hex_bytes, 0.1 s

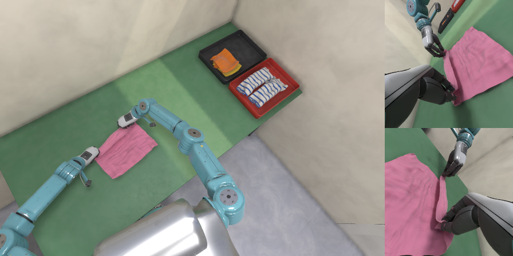R -211 1086 460, -16 98 13, -90 -10 -41, 0, tips 14 37 125, 21 50 126, 4 50 126. L -343 1087 288, -15 98 15, -45 7 -89, 0, tips 15 -43 125, 21 -56 125, 4 -45 124. Base. Camera 1939, 12 91 39, 99 -13 0

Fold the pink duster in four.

8347DB7F481681481BFFD80080080080080080080080080082C80180580581F81AFFF800800800800800800800800800800800800
